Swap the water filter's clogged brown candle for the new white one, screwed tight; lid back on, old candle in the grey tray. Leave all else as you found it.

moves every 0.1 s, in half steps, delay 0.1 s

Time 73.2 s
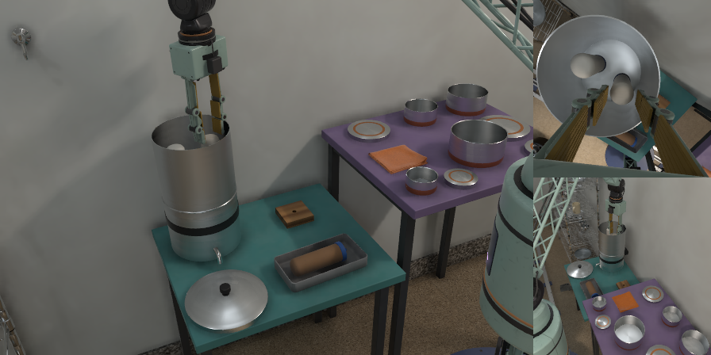C532 R452659565500600500551500586056e532497525

R500514500500416500500
R500518500500416500500
R500520500500416500500
R500520500500416500500
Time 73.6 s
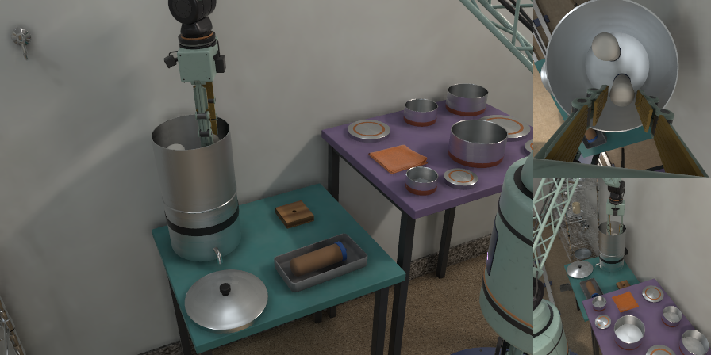C532 R452662565500600500492500600056e531499526

R500520500502416501500
R500518500502416501500
R500518500500416500500
R500520500500416500500
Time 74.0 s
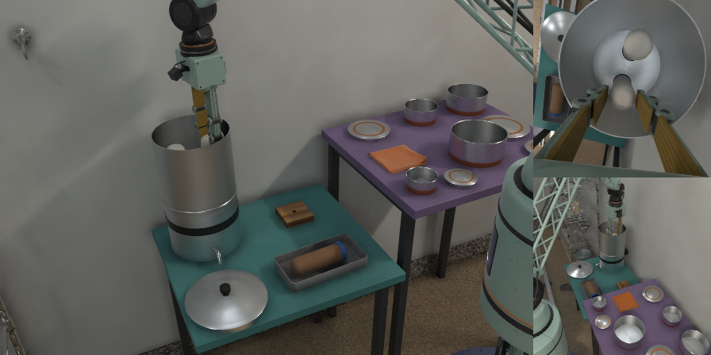C532 R452666565500600500435500576056e529501526

R500518500500430500500
R500512500500452500500
R500506500500472500460
R500502500499488502460
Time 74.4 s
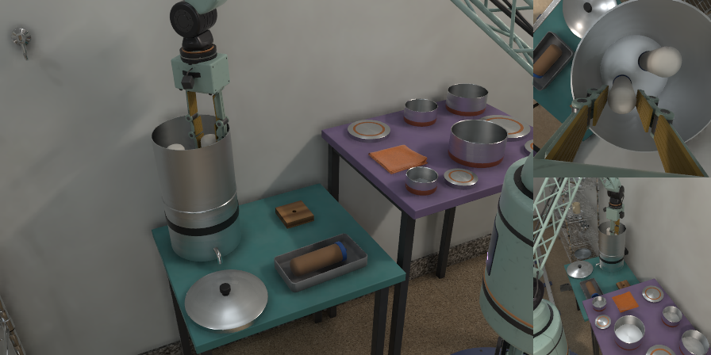C532 R452669565500600500409500541056e528503527

R500500500499498502460
R500500500500502500460
R500500500500502500490
R500500500500502500490
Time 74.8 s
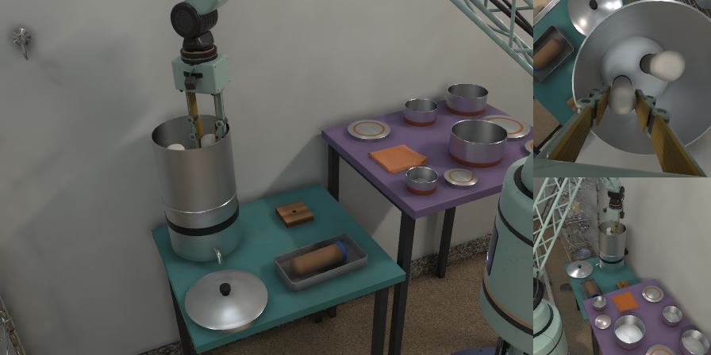C532 R452669565500600500408500538048e528503527

R500500500500500500490
hold
hold
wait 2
R500500500500534500500
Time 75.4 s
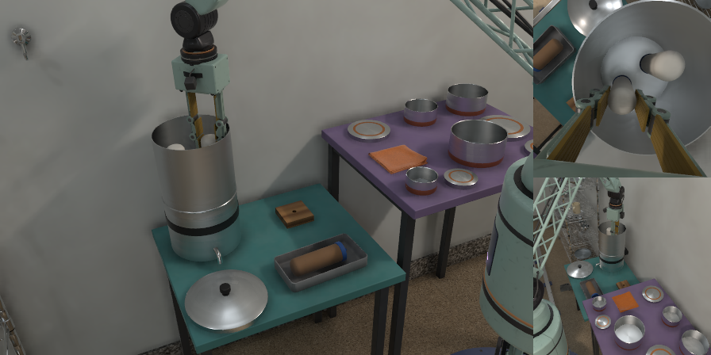C532 R452669565500600500408500538048e528503527

R500500500500568500500
R500500500500582500500
R500500500500582500500
R500500500500584500500
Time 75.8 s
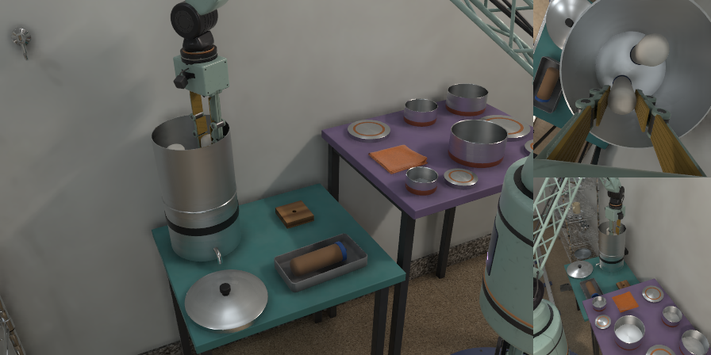C532 R452669565500600500440500580048e528503527

R500500500500584500500
R500500500500582500500
R500500500500582500500
R500500500500584500500
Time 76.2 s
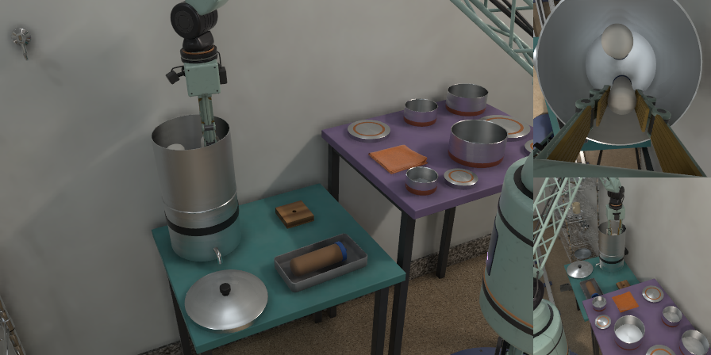C532 R452669565500600500497500600048e528503527

R502500501500584500500
R500500500500582500500
R500500500500582500500
R500500500500584500500
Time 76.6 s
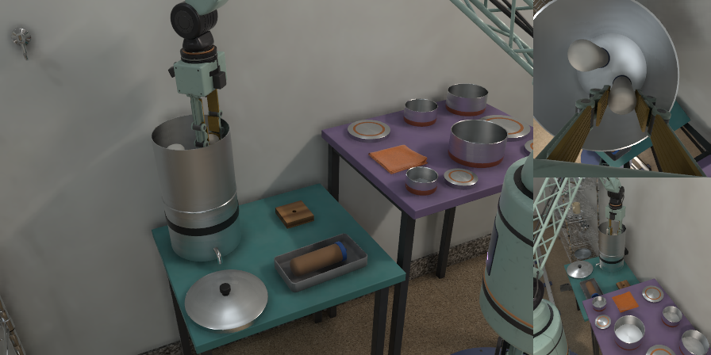C532 R452669565500600500555500584048e528503527

R500500500500584500500
R500500500500584500500
R503500499501586503500
R503500499502586505500
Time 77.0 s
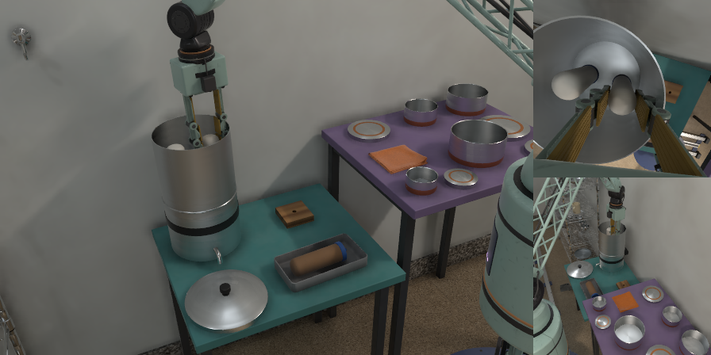C532 R452669565502600499593499537048e527504528

R501500498503584503500
R503500499503586503500
R501500498501584503500
R500500500499582504500
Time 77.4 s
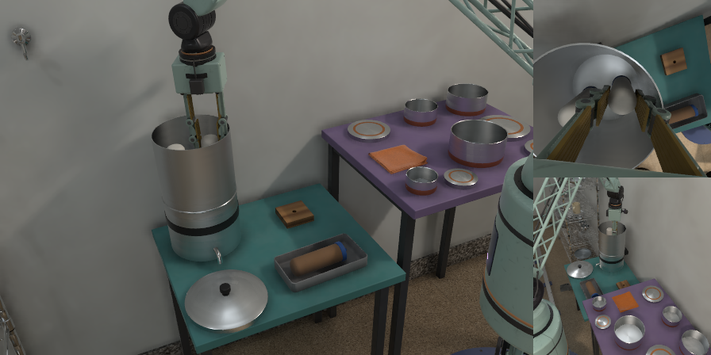C532 R452669565501600501597499476048e528503527

R500500500499582504500
R500500500499584502500
R500500500501584503500
R500500500501582503500
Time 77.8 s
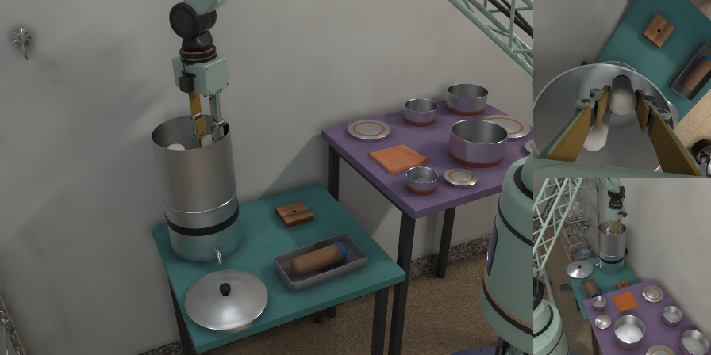C532 R452669565501600499566499425048e528503528

R500500500502582501500
R500500500502584501500
R500500500502584501500
R500500500502582501500
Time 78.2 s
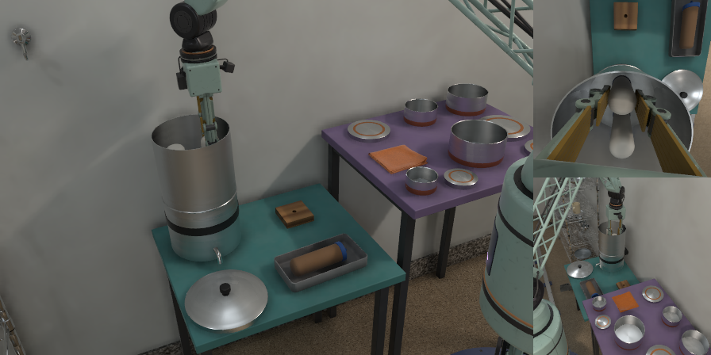C532 R452669565501600499511499401048e528503528

R500500500502578501500
R500500500502552501500
R500500500502520501500
hold
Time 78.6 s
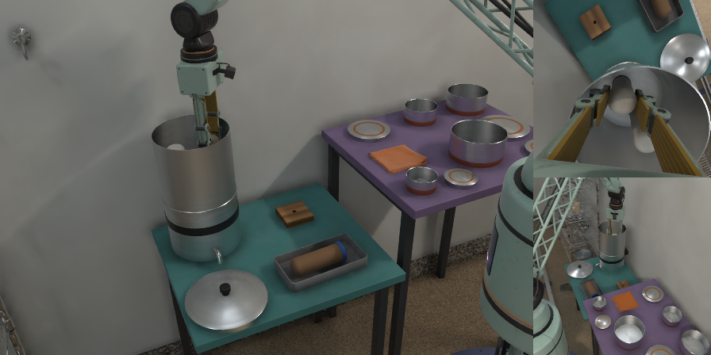C532 R452669565500600499473499404048e528503528

hold
R500500500502500501510
R500500500502500501508
hold
hold
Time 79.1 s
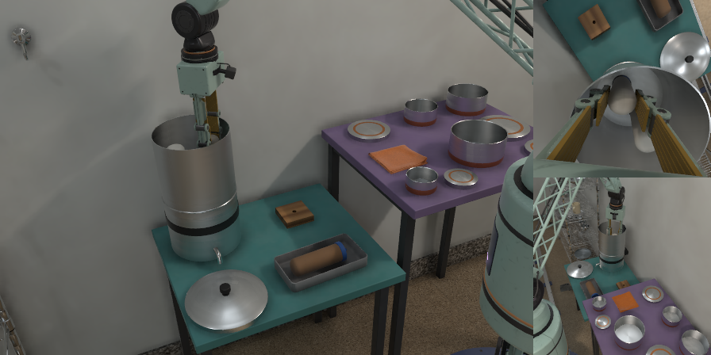C532 R452669565500600499473499404058e528503528

hold
hold
R500494500500484500500
R500482500500454500500
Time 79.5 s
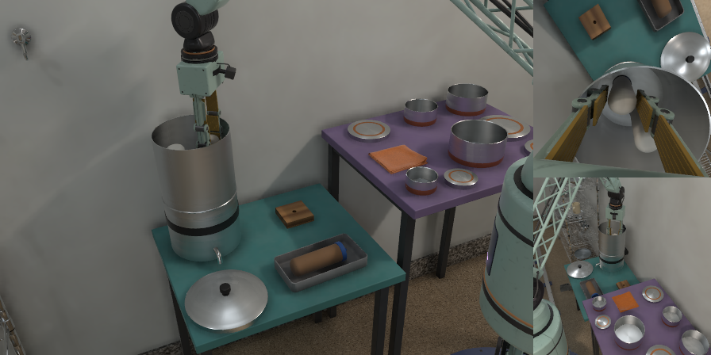C532 R452669565500600500477500403056e529502527

R500472500500428500500
R500470500501418498500
R500472500501416498500
R498474499500416500500
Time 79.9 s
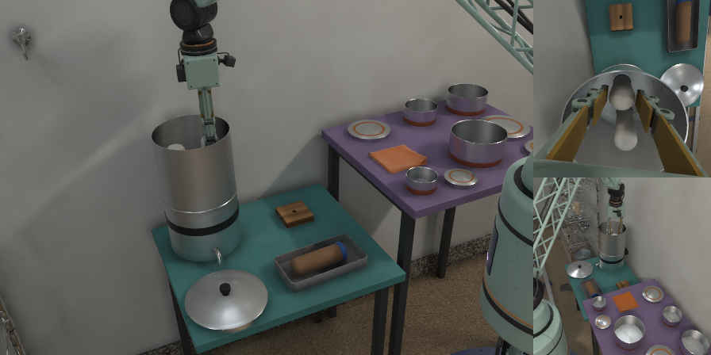C532 R452664565500600500525500403056e530500526

R500478500500418500500
R500482500498418499500
R500488500499416497500
R500492500500416500500
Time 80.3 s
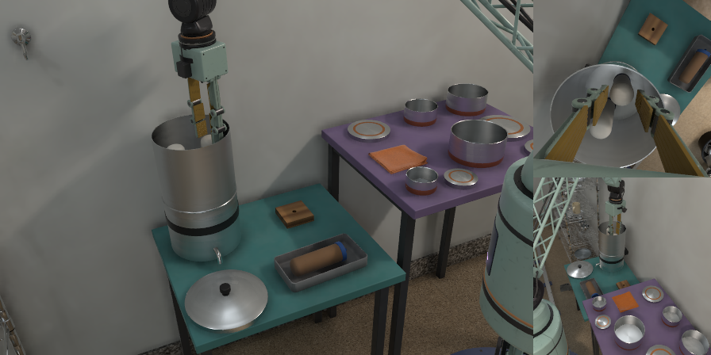C532 R452659565500600500581500441056e532498525

R500496500500418500500
R500496500500418500500
R500498500500416500500
R500500500500416500500
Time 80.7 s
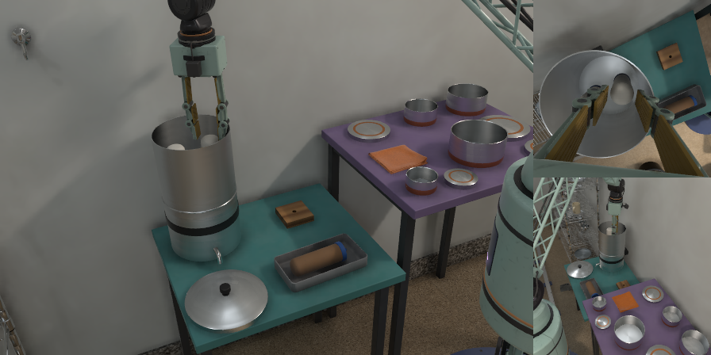C532 R452658565500600500600500498056e533497525

R500500500500418500500
R499502502500418500500
R502502501500416500500
R502500501500416500500
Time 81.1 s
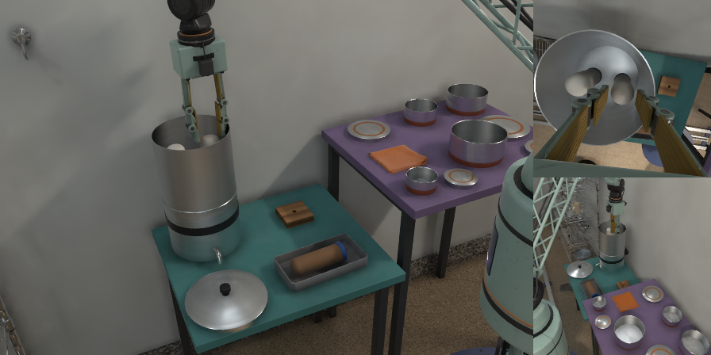C532 R452658565500600500583500556056e532497525

R502500501500416500500
R499500502500416500500
R500504500500418500500
R500506500500418500500
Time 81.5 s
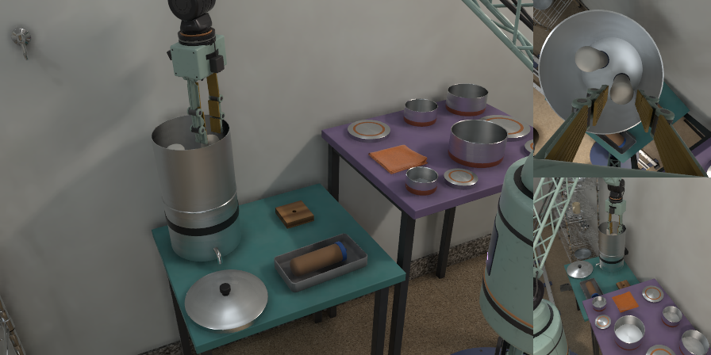C532 R452659565500600500536500593056e532497525

R500508500500416500500
R500512500500416500500
R500516500500418500500
R500520500500418500500
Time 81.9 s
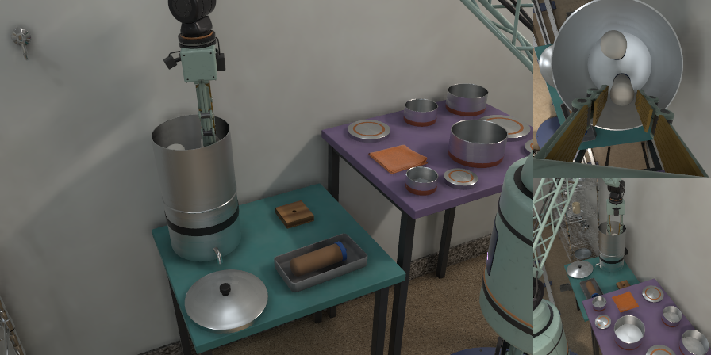C532 R452661565500600500476500597056e531499526

R500522500500416500500
R500524500500416500500
R500526500500418500500
R500528500499418502500
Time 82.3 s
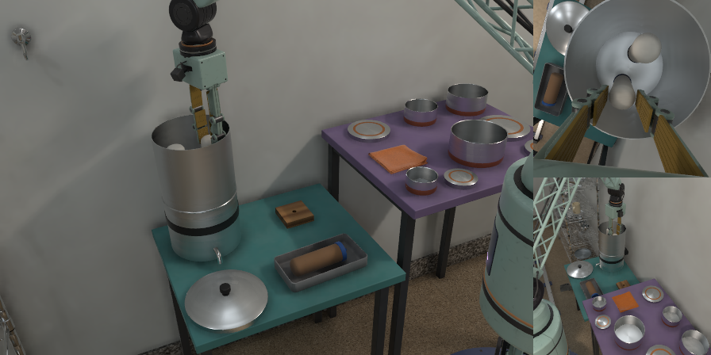C532 R452665565500600500430500571056e530501526

R500524500499430502460
R500514500502462501460
R500504500502490501460
hold
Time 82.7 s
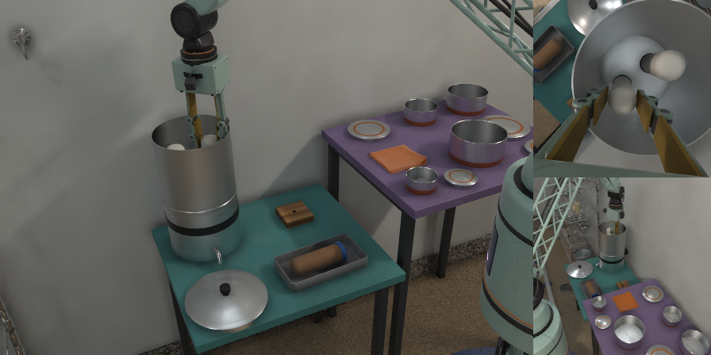C532 R452670565500600500408500538051e528503527

R500498500500500500490
R500498500500500500490
R500498500500512500490
R500498500500544500500
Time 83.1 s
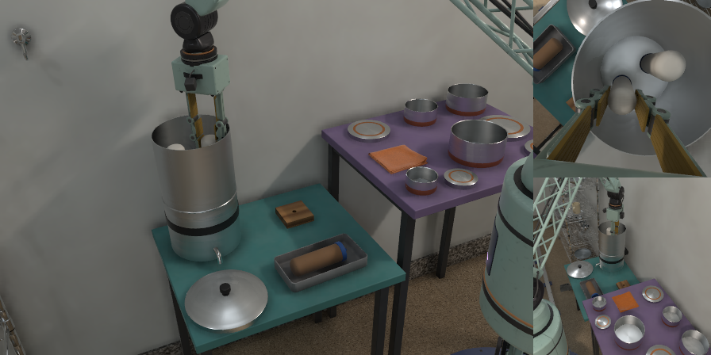C532 R452670565500600500409500541048e528503527

R500500500500570500500
R500500500500582500500
R500500500500584500500
R500498500500584500500
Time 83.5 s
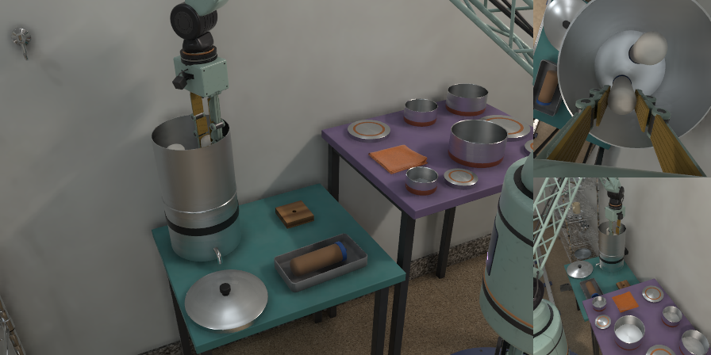C532 R452670565500600500444500583048e528503527

R500498500500582500500
R502498501500582500500
R502498501500584500500
R500498500500584500500
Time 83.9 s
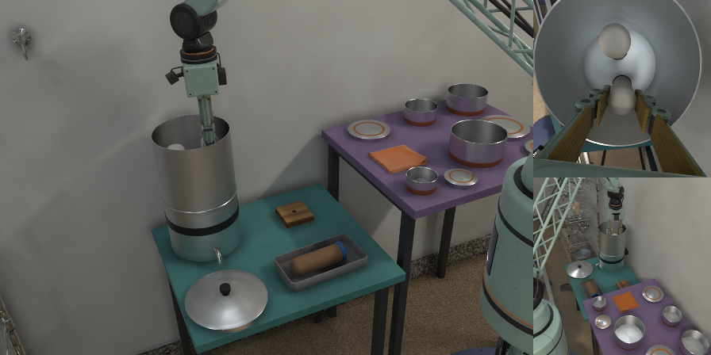C532 R452670565500600500502500600048e528503527

R500500500500584500500
R500500500500582500500
R500498500500582500500
R500498500500584500500
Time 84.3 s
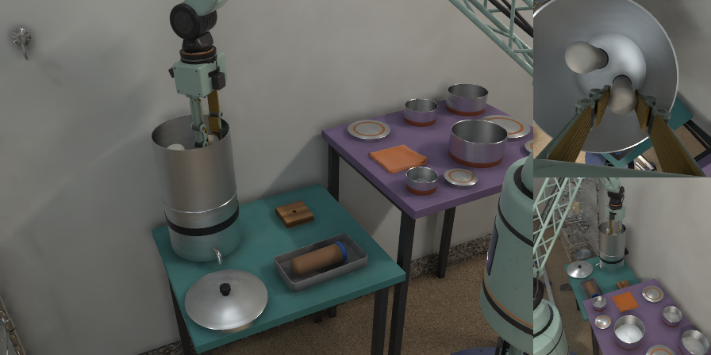C532 R452670565500600500559500581048e528503527

R500498500500584500500
R500500500500584500500
R503500499503584503500
R503500499502584505500
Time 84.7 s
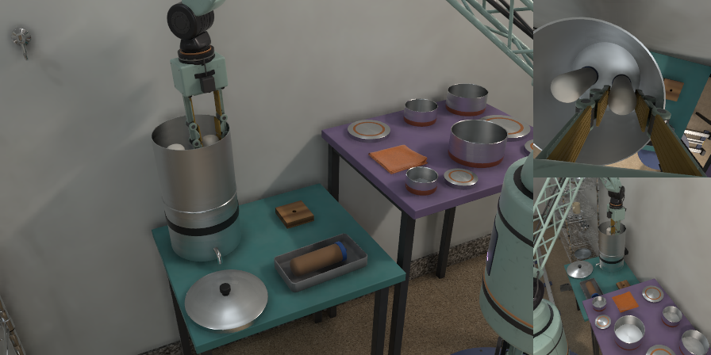C532 R452670565502600500594499533048e527504527

R501500498501584503500
R500500500501586504500
R500500500501584503500
R500500500501582503500
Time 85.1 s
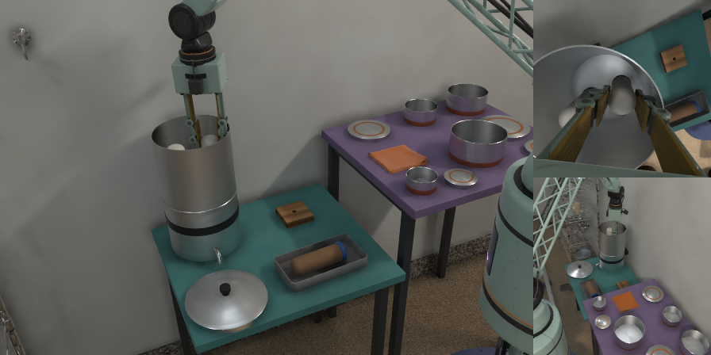C532 R452670565501600500596499472048e527504527

R500500500501584503500
R500500500501584503500
R500500500501584503500
R500500500501582503500
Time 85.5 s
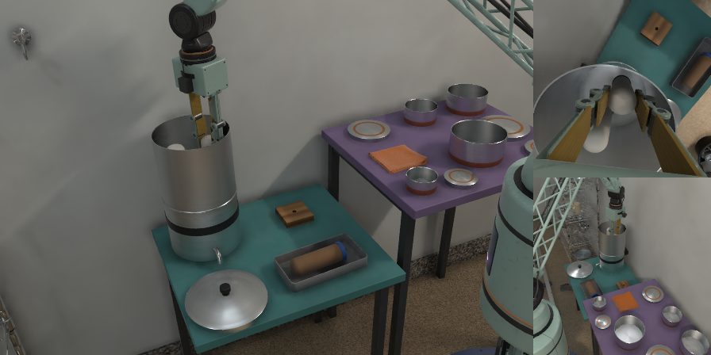C532 R452670565501600499562499422048e528504528

R500500500501582503500
R500500500502584501500
R500500500502584501500
R500500500502582501500
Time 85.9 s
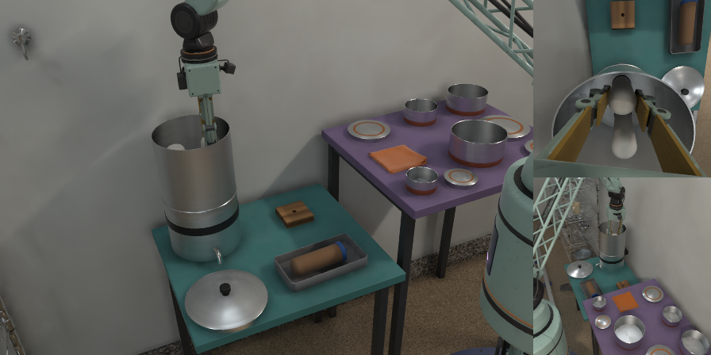C532 R452670565500600499506499400048e528503528

R500500500503572499500
R500500500503542499500
hold
hold
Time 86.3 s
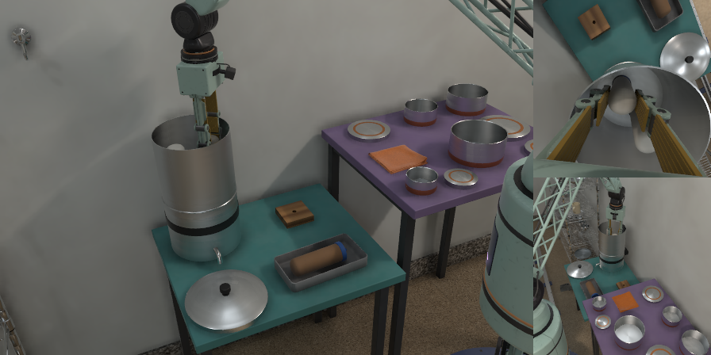C532 R452670565500600499473499404048e528503528

R500500500502500501510
R500500500502500501508
hold
hold
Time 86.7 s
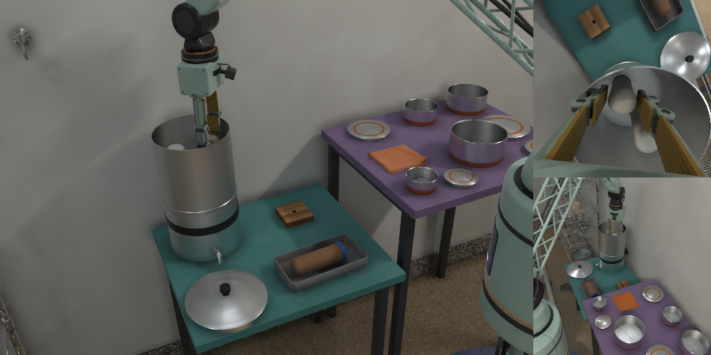C532 R452670565499600499473499404057e528503528

R500500500501498498500
R500490500501476498500
R500478500500444500500
R500468500500422500500
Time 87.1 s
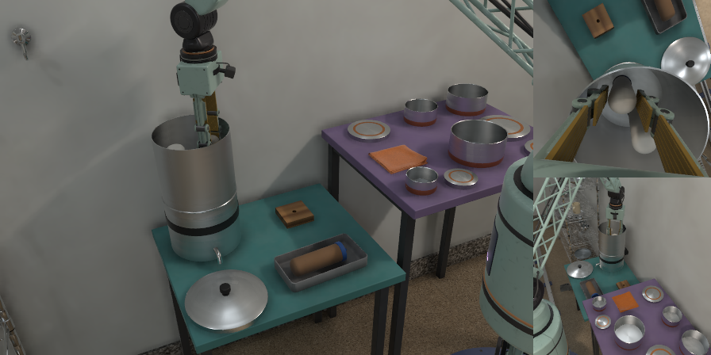C532 R452668565500600500491500400056e529502527

R500470500500416500500
R498474499500416500500
R500474500500418500500
R500478500500418500500
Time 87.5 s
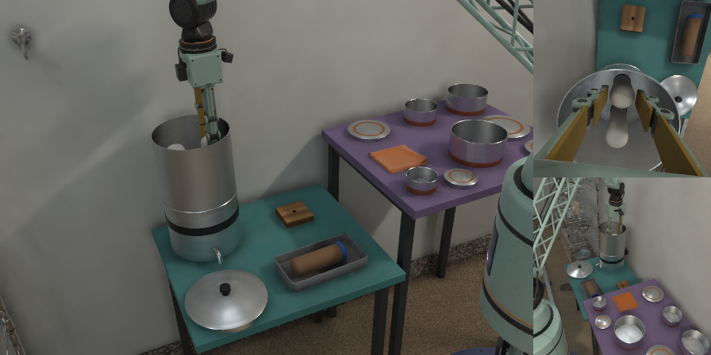C532 R452662565500600500550500414056e531499526

R500482500501416498500
R500488500501416498500
R500492500498418499500
R500496500498418499500
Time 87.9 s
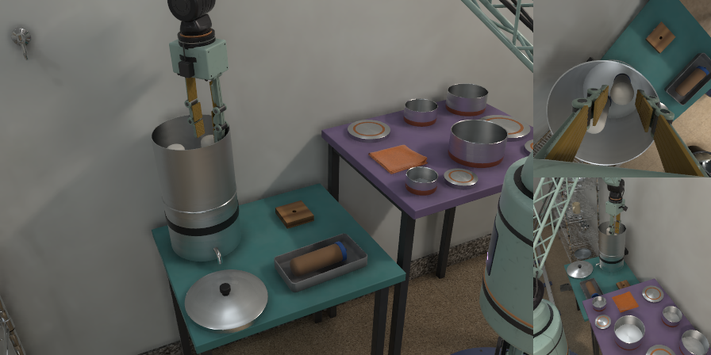C532 R452659565500600500591500458056e532497525

R500498500500416500500
R501500498500416500500
R502500501500418500500
R499500502500418500500
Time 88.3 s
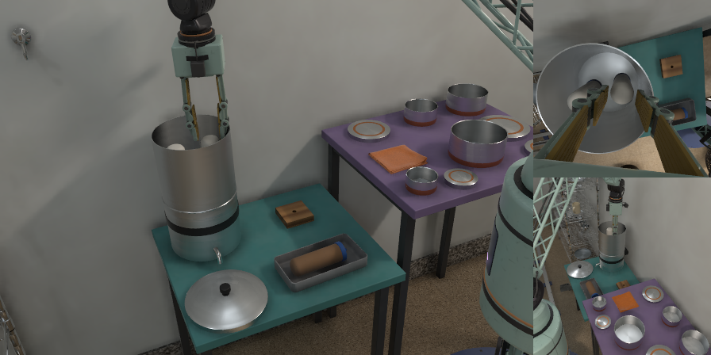C532 R452658565500600500599500511056e532497525

R502500501500416500500
R502502501500416500500
R502500501500418500500
R499500502500418500500
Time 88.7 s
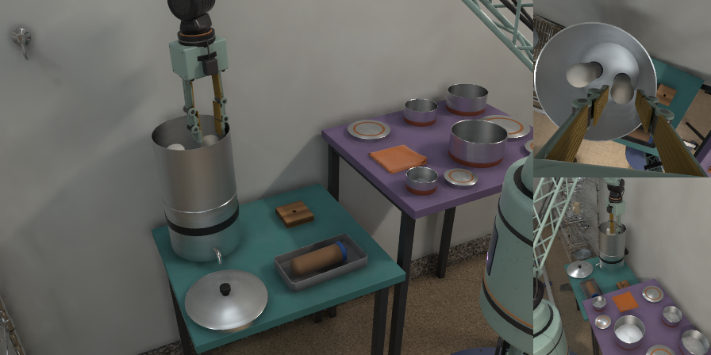C532 R452658565500600500570500571056e532497525

R499502502500416500500
R500504500500416500500
R500506500500418500500
R500510500500418500500
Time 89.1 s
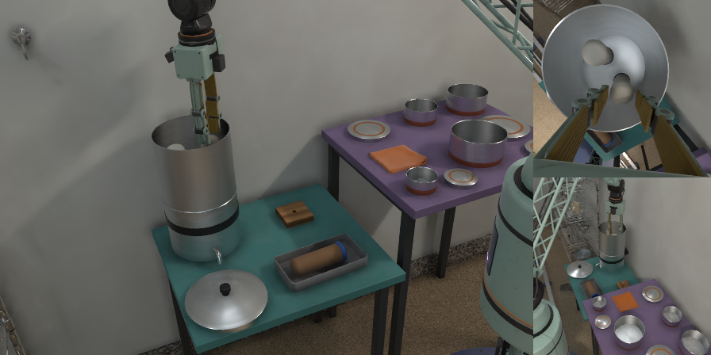C532 R452659565500600500517500599056e532497525

R500514500500416500500
R500518500500416500500
R500520500500416500500
R500524500500418500500
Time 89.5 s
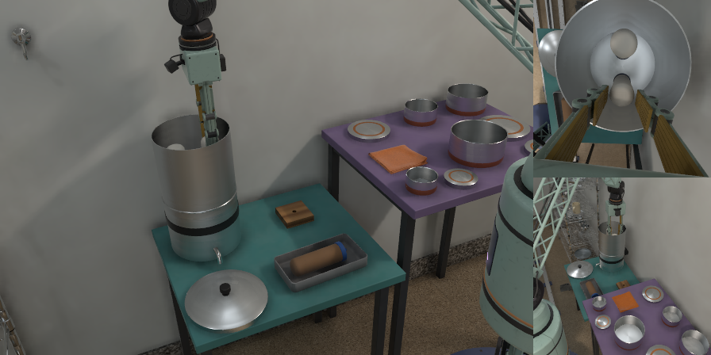C532 R452663565500600500457500590056e531499526

R500526500500418500500
R500528500500418500500
R500528500499418502460
R500522500499438502460
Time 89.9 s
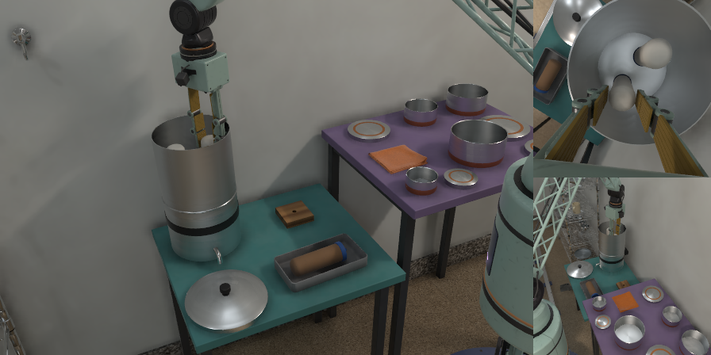C532 R452668565500600500413500550056e529502527

R500510500500472500460
hold
R500500500502500501460
R500500500500500500490
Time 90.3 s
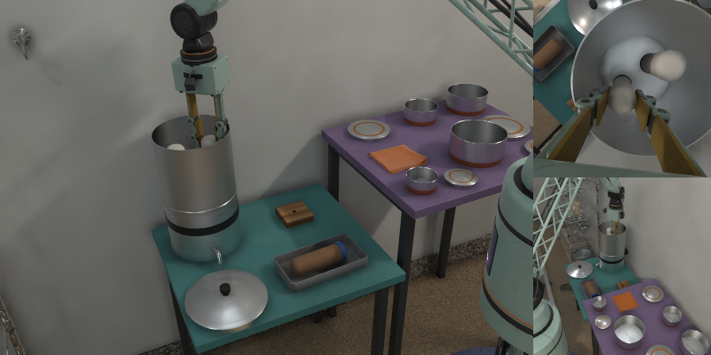C532 R452670565500600500408500538048e528503527

R500500500499500502490
R500500500499522502490
R500500500502554501500
R500500500502576501500
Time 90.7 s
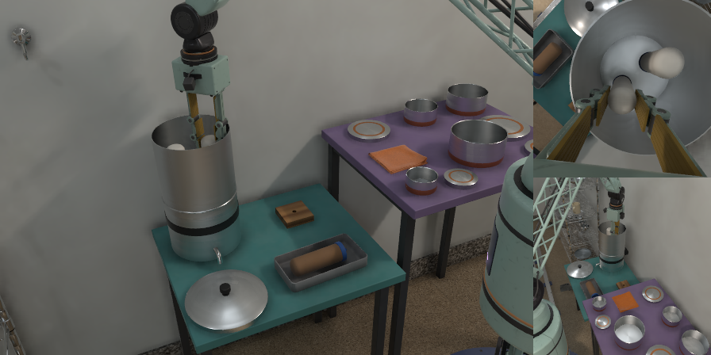C532 R452670565500600500416500554048e528503527

R500500500500582500500
R500500500499584502500
R500500500500584500500
R500500500500584500500
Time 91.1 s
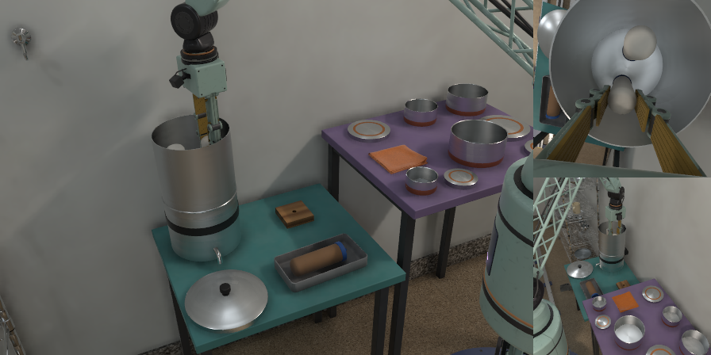C532 R452670565500600500455500589048e528503527

R500500500500582500500
R500500500500582500500
R500500500500584500500
R500500500500584500500
